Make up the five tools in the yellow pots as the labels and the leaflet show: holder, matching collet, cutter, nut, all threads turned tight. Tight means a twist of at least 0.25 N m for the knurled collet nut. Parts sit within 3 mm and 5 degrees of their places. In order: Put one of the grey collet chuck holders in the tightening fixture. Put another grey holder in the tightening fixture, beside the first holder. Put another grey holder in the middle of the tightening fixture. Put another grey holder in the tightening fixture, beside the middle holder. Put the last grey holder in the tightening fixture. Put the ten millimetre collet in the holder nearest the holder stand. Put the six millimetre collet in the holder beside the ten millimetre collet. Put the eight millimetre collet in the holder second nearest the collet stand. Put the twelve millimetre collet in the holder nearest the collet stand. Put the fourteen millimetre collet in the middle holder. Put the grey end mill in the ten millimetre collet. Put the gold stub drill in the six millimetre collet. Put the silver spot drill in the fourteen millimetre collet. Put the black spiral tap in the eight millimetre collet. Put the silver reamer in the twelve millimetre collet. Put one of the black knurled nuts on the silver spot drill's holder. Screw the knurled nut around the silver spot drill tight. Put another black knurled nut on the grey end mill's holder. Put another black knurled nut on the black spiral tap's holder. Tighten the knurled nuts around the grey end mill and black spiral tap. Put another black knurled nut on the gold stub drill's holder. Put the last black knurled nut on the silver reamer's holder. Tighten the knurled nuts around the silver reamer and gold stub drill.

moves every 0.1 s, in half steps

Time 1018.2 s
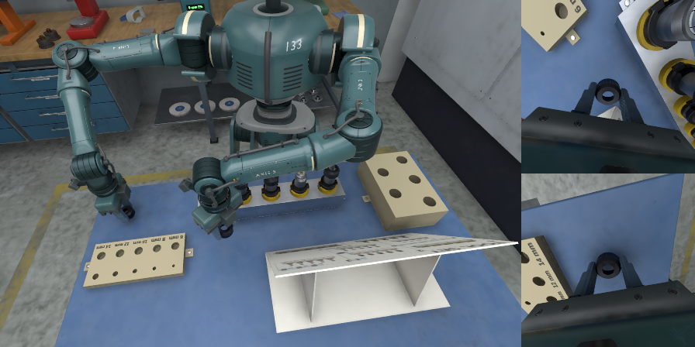C550 R392672355500600500482500598041e373583420 L472655331500600500567500574041e544588348

R526416502502448499500 L483414463500414500500
R542408500502434499500 L493424473500414500500
R559414501500426500500 L515434493498414501500e512462498
R572424501500426500500e506474485 L534446514498414501500e540464493
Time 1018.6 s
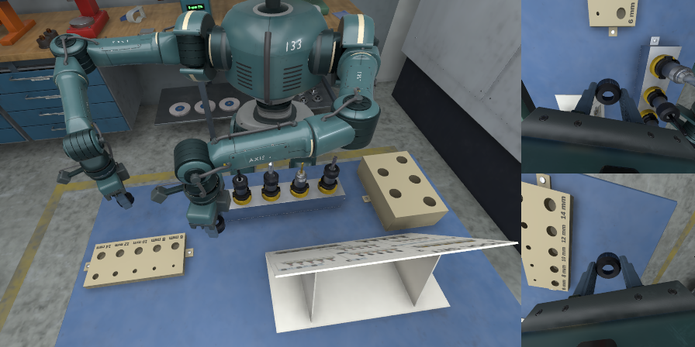C550 R401653355500600500439500579041e372580423 L471636325500600500502500600041e542580348

R581434502502430499500e510470473 L548458528499414503500e558472489
R585440503503432501500e514470466 L558464540501414502500e568474490
R587444502500436500500e516472461 L568468551500414500500e578476495
R589444502500436500500e519470458 L575470559500414500500e582476498
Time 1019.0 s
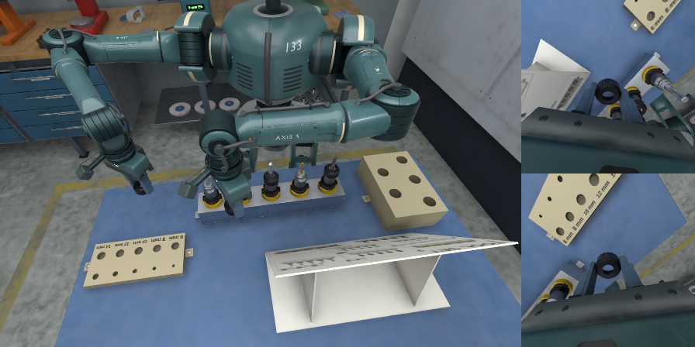C550 R419639356500600500408500539041e375573416 L483627333500600499442500581041e556574347

R590446504500436500500e524468452 L578472562501414502500e582478504
R590448504502438499500e530466450 L578472562503414501500e581474509
R587446502502438499500e533464449 L579470564502414499500
R585448501500438500500e536466450 L579470564500414500500
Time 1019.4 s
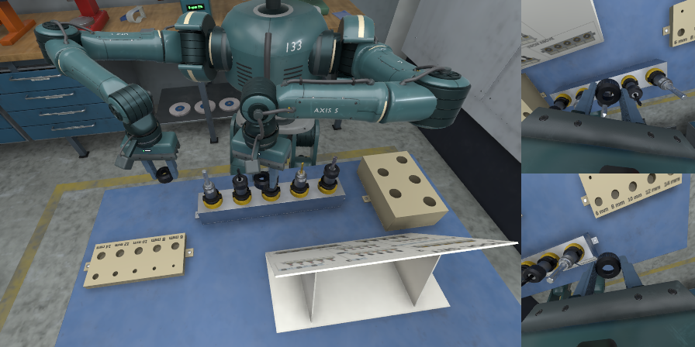C550 R438628356499600500400500492041e381566405 L499621346500600500405500530041e574568349

R581454502500436500500e537468452 L578474562500412500500
R575462502499436498500e538474456 L572480556501414502500
R572468501501434497500e540478457 L564486552501412502500
R559484501500442500500 L555500545502416499500
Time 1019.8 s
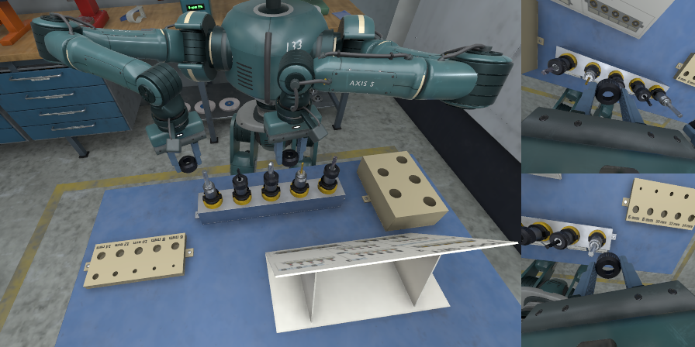C550 R454619357500600500415500447041e390560395 L515616359499600499405499467041e590563354

R545502502500456500500 L552516542502416499500
R525512500500474500500 L538528532500428500500
L521534518500446500500
R502502499 L508528506500468500500
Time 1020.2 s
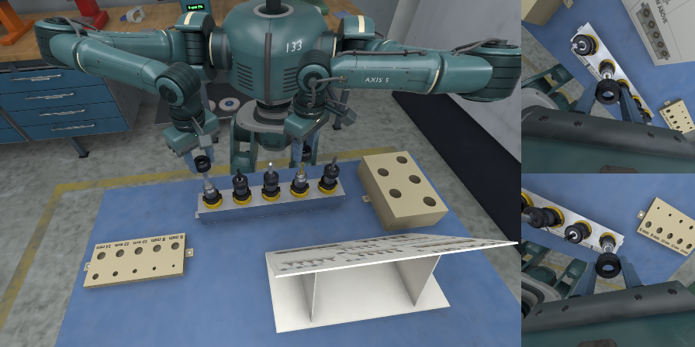C550 R461620357500600500430500429041e394560390 L523621366500600500435500424041e597564358

hold
L500502500500498500500
hold
hold
hold
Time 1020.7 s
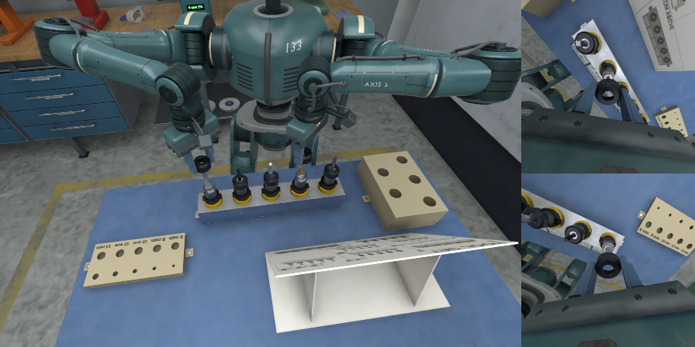C550 R461620357500600500429500429041e394560390 L523623366500600500439500421041e598564358

R500518500 L501522502
R500538500 L499544503
R500548500 L498556501
R498548501 L499554498e497520492
